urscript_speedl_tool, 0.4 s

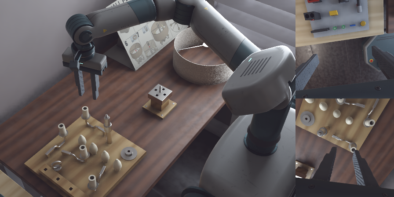R -194 907 912, -2 100 1, -95 -2 32, 40. L -323 769 315, 0 100 0, 61 0 79, 128. Base. Camera 1127, 0 71 70, 100 0 0

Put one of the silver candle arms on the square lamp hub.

speedl(in_tool([-0.040, 0.069, 0.153, 0.00, 0.01, 0.49]), a=5) # right
rq_move(187) # right
speedl(in_tool([0.000, 0.000, 0.000, 0.00, 0.00, 0.00]), a=5) # left
rq_move(0) # left
set_base([0.000, 0.000, 0.000])
